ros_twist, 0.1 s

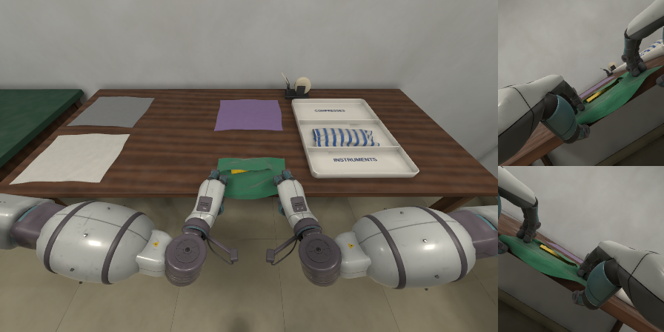R 580 -98 801, 66 9 -75, 74 8 66, 36, tips 21 30 153, 30 85 154, 6 87 154. L 582 91 802, 67 -6 -74, -74 8 -67, 35, tips 22 -30 153, 30 -84 154, 6 -86 154. Base. Head 0 49. Camera 233 0 1322, 66 0 -75, 0 -100 0

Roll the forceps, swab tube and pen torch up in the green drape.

right_twist: {linear: {x: -0.010, y: -0.002, z: 0.011}, angular: {x: 0.00, y: 0.00, z: 0.00}}
right_gripper: {position: 0.030}
right_thumb: {thumb_x: 0.001, thumb_y: 0.011, thumb_z: 0.001}
right_index: {index_x: 0.001, index_y: -0.012, index_z: -0.002}
right_middle: {middle_x: 0.000, middle_y: -0.023, middle_z: -0.004}
left_twist: {linear: {x: -0.010, y: 0.005, z: 0.012}, angular: {x: 0.00, y: 0.00, z: 0.00}}
left_gripper: {position: 0.033}
left_thumb: {thumb_x: 0.000, thumb_y: 0.022, thumb_z: 0.000}
left_index: {index_x: 0.000, index_y: 0.017, index_z: 0.000}
left_middle: {middle_x: 0.000, middle_y: 0.015, middle_z: 0.000}
cmd_vel: {linear: {x: 0.000, y: 0.000}, angular: {z: 0.00}}
head: {pan: 0.00, tilt: 0.00}
